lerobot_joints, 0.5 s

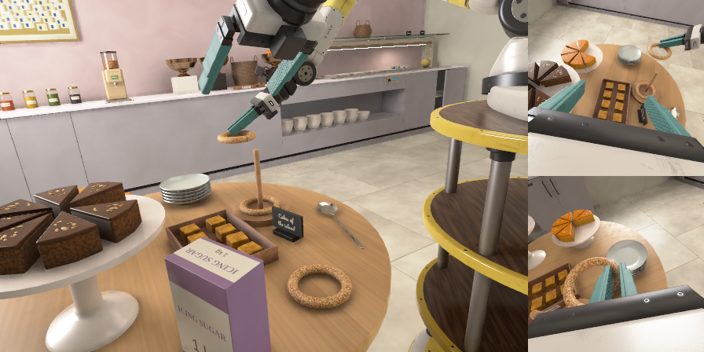R joints 24 54 17 99 125 22 8, 797 -147 851, 72 39 -57, 48 -88 0, 14. L joints 20 21 -10 122 81 41 36, 616 250 998, 63 -45 -63, -65 -75 -12, 110. Camera 442 743 1021, 28 -91 -32, -96 -27 -7
{"right_j1.pos": 23.8, "right_j2.pos": 53.8, "right_j3.pos": 16.9, "right_j4.pos": 98.8, "right_j5.pos": 125.4, "right_j6.pos": 21.9, "right_j7.pos": 7.5, "right_grip.pos": 13, "left_j1.pos": 19.9, "left_j2.pos": 20.8, "left_j3.pos": -10.0, "left_j4.pos": 121.6, "left_j5.pos": 81.4, "left_j6.pos": 41.3, "left_j7.pos": 36.4, "left_grip.pos": 100}

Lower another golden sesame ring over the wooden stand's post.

{"right_j1.pos": 16.4, "right_j2.pos": 47.5, "right_j3.pos": 13.7, "right_j4.pos": 112.3, "right_j5.pos": 133.2, "right_j6.pos": 28.3, "right_j7.pos": 0.1, "right_grip.pos": 9, "left_j1.pos": 19.9, "left_j2.pos": 20.9, "left_j3.pos": -10.0, "left_j4.pos": 121.6, "left_j5.pos": 81.5, "left_j6.pos": 41.3, "left_j7.pos": 36.4, "left_grip.pos": 100}
